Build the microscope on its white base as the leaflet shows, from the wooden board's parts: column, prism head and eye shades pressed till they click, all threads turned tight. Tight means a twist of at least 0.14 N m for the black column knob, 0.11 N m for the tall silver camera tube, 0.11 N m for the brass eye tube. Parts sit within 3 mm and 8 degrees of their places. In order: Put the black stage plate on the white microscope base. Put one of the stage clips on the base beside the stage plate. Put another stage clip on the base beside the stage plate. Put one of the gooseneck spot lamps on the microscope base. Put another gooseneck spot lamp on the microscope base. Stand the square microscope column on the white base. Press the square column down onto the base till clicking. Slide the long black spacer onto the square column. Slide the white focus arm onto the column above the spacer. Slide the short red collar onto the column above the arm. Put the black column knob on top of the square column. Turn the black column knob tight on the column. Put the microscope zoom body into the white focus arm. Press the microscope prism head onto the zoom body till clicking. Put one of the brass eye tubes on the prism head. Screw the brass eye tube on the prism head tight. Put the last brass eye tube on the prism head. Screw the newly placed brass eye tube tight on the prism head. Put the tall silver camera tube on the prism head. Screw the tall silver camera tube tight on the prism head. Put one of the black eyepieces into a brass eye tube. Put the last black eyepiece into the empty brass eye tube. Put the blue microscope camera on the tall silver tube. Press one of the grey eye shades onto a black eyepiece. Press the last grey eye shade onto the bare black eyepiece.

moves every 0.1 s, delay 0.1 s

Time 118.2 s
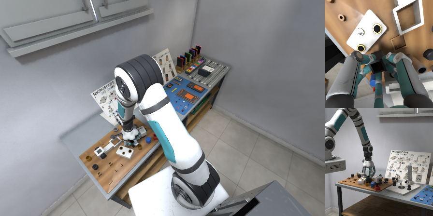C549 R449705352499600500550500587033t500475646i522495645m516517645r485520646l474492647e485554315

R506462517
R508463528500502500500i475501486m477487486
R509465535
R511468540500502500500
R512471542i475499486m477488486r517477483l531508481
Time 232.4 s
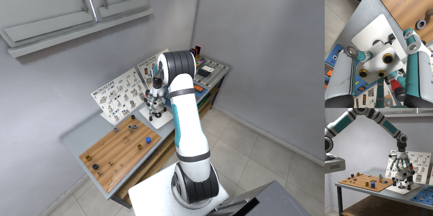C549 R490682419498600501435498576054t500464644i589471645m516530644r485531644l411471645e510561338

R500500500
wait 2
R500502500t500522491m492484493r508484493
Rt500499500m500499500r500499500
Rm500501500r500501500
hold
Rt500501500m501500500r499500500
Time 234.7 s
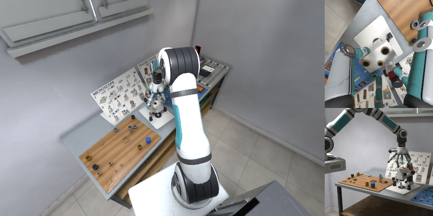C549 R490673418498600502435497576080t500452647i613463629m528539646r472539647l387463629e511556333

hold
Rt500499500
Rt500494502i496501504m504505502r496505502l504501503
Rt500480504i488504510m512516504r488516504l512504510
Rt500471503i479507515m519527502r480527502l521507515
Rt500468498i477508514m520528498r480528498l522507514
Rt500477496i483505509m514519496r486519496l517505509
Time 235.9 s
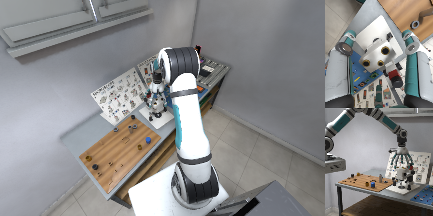C549 R490673418498600502435497576158t500410647i586472647m553572647r447573647l414472647e511556333

R491486491500496500500t500511500i492502500m495493500r505493500l508503500
R485488486500495500500t500509500i491503500m494492500r505492500l509503500
R478491481500493500500t500506500i490503500m494492500r506492500l510503500
R473495476500492500500t500505500i490503500m494492500r506492500l510503500
R469499473500491500500t500504500i490503500m494491500r506492500l510503500
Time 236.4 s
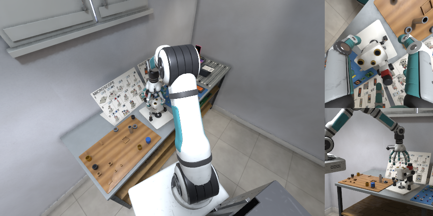C549 R483667413498600502428497570138t500425647i574476647m546563647r454563647l426476647e509552328

R468501472499491500500t500504500i489503500m494491500r506492500l511503500
R467503472499491500500t500505500i489504500m494491500r506492500l511503500
R467505473500491500500t500506500i489504500m493491500r506492500l511503500
R468506472500491500500t500507500i490504500m493491500r506492500l511504500
R468506472500491500500t500508500i489503500m493491500r506491500l511504500
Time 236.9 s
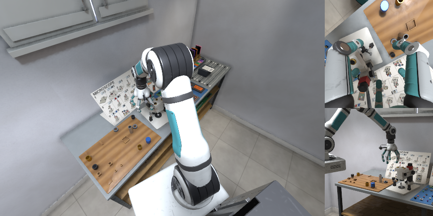C549 R466669399498600501418498557112t500432647i558481647m536550647r463551647l442481647e503549321

R468507473500490500500t500509500i489503500m493491500r506491500l511504500
R469508473499490501500t500509500i489503500m493491500r507491500l511504500
R469509472499491501500t500508500i489504500m493491500r507491500l511504500
R469509473500491500500t500509499i489504499m493490499r507490499l511504499
R469510473500491500500t500510499i488504499m493490499r507490499l511504499
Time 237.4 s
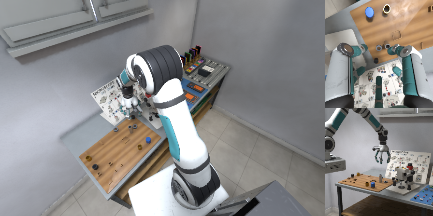C549 R446674383498600500408498540079t500446647i541487647m525535647r473537647l459487647e494549316

R469510473500491500500t500511500i489504500m493490500r507490500l511503500
R469510473500491500500t500511500i496501500m497496500r506492500l504501500
R469511473499491500500t500511500i496501500m497496500r503496500l504501500
R469511474499491501500t500511500i497501500r502497500l503501500
R469511474500490501500t500504499i494502498m496494498r504494498l506502498
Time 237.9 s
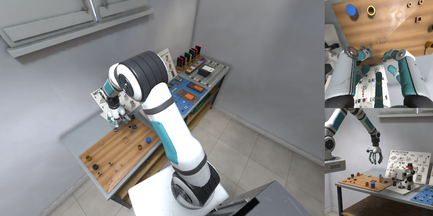C549 R429680368499600500403499524050t500463647i530490647m518525647r482525647l470490646e485553313

R470511473500490500500t500516493i475508488m485480488r515479488l525508488
R470512473500491500500t500502500i500500501m500501500r501500500l500500501
R469512474500491501500t500505499i495502498m497496498r503496498l505501498
R469512474500491501500t500496503i512496505m508510505r492511505l488496505
R470513474500491500500m505506503r495507503
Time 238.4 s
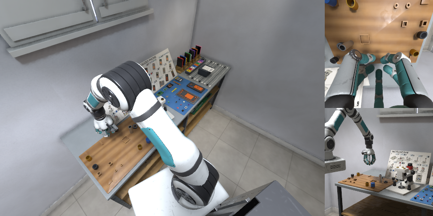C549 R413686356499600500400499508031t500473645i520493644m512517643r488517644l480493644e476557310

R470514474500490500500m505506503
R470514474500490500500
R470514474500491500500
R470515474500491501500
R471515474500491501500
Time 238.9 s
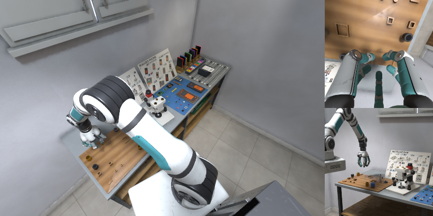C549 R396694342500600500400500490042t500471646i527491646m517523646r483524646l473491646e465565306

R473516476500491500500
R475516478500492500500
R480515482500493501500
R486513487500495501500
R493511493499497501500
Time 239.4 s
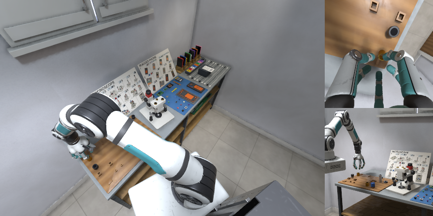C549 R382703330500600500403500475042t500471646i528491646m517523646r483524646l473491646e455575301

R498509497
R501504500500499500500
R501500500
hold
hold
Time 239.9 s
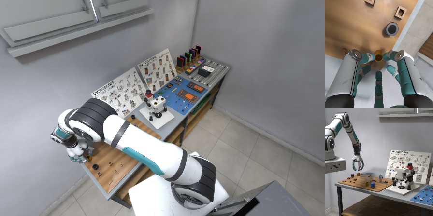C549 R379707328500600500404500472042t500471646i528491646m517523646r483524646l473491646e453579301

hold
hold
hold
R502499500
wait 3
R503505500
R504512500
R503517500
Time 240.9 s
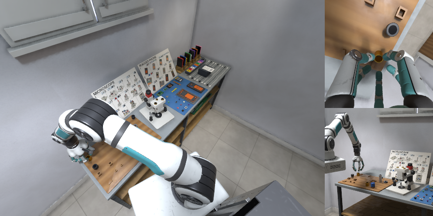C549 R380709328500600500404500472042t500471646i528491646m517523646r483524646l473491646e453579301

R502518500
R502515500
R501510500
R501505499
hold
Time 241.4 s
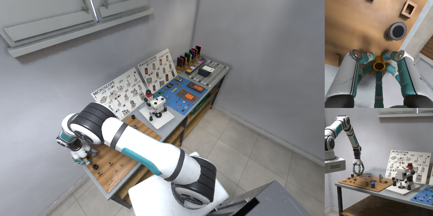C549 R380717328500600500404500472042t500471646i528491646m517523646r483524646l473491646e450584302

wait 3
R501499500t500503500i498501500m498498500r502497500l502501500
R501500500t500506500i494502500m496495500r504494500l506502500
Rt500509500i491503500m494492500r506492500l509503500
Rt500503500i497501500m498498500r501499500l503501500
Rt500505498i493502497m496494497r504494497l507502497
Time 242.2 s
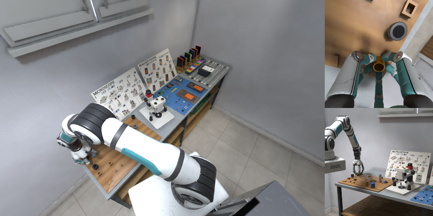C549 R380718328500600500404500472032t500476646i523493646m514519647r486519647l477492646e450585302

Rt500509495i487504493m491488492r509488492l513504493
Rt500513493i483506490m489485489r512484489l517506490
Rt500512494m490486491r511485490
Ri484505491
Ri483505491m490486491
R501497499t500512494i483505490m489486490r511485490l516506491
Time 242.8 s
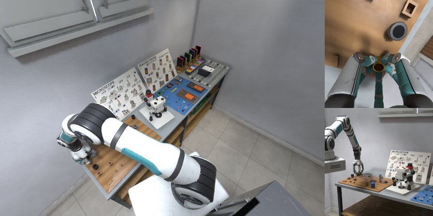C549 R380718328500600500404500472024t500480645i519494645m512516645r488516645l481494645e450585302

R502491500500499501500i482505490m489485490
R504482502500497501500t500513493r512484489l517506490
R511473507500495500500i481506489m488485489
R519468513500492499500
R528466521501489500500
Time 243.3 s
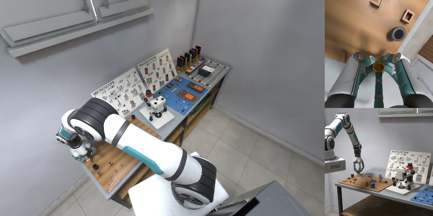C549 R383710330500600500406500466024t500480645i519494645m512516645r488516645l482494645e453579302

R534467526501488500500
R538470528500488499500
R539474529500488499500
R540476530500488499500
R541477531500488499500
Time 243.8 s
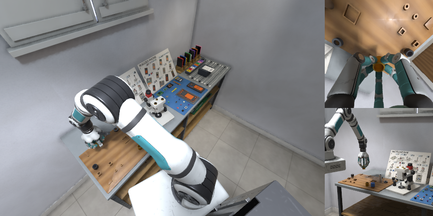C549 R402694345500600500416500446024t500480645i519494645m512516645r488516645l482494645e466564306

R542478531501488500500
R542480531501488500500
R542481531501488499500
R542482532500487499500i481505489m489485490
R542482532500487499500
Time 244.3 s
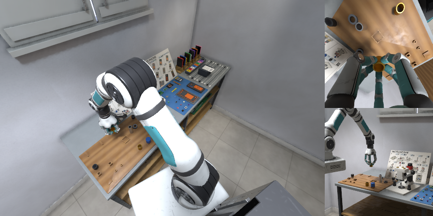C549 R423684362500600501430501428024t500480645i519494645m512516645r488516645l482494645e480554311

R543483532501488499500
R543484532501488500500
R543484532501488500500
R543485532500488499500
R543486532500488499500
